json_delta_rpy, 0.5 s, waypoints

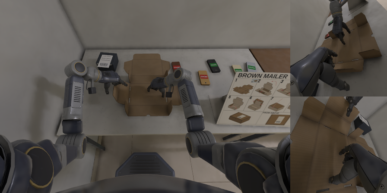R 519 -66 16, 1 0 -100, 41 91 0, 55, tips 15 -1 125, 15 94 125, 6 43 74, -10 40 66, -21 39 59. L 498 159 97, 4 -8 -100, -41 91 -9, 68, tips 15 9 124, 15 -103 124, 6 -43 74, -10 -41 66, -22 -39 58. Base. Head 0 59. Camera 98 1 683, 51 0 -86, 0 -100 0

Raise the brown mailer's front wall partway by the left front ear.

{"right": {"position": {"x": -5.7, "y": -0.3, "z": -13.8}, "rotation": {"roll": 0.9, "pitch": 0.4, "yaw": 0.2}, "grip": 0.42, "thumb": {"thumb_x": 4.0, "thumb_y": 4.0, "thumb_z": 0.0}, "index": {"index_x": 1.5, "index_y": -2.4, "index_z": 0.1}, "middle": {"middle_x": 0.0, "middle_y": 0.0, "middle_z": 0.1}, "ring": {"ring_x": -0.1, "ring_y": -1.1, "ring_z": -1.3}, "little": {"little_x": 0.5, "little_y": 0.1, "little_z": -0.5}}, "left": {"position": {"x": -7.6, "y": -5.5, "z": 30.1}, "grip": 0.32, "thumb": {"thumb_x": 0.1, "thumb_y": -28.0, "thumb_z": 1.2}, "index": {"index_x": 0.1, "index_y": 23.6, "index_z": 1.2}, "middle": {"middle_x": 0.0, "middle_y": 0.0, "middle_z": 0.1}, "ring": {"ring_x": -0.1, "ring_y": 0.0, "ring_z": -1.5}, "little": {"little_x": 0.8, "little_y": 0.0, "little_z": 1.0}}, "base": {"forward": 0.0, "left": 0.1, "turn_left": 0.0}, "head": {"pan": 0.9, "tilt": -0.4}}
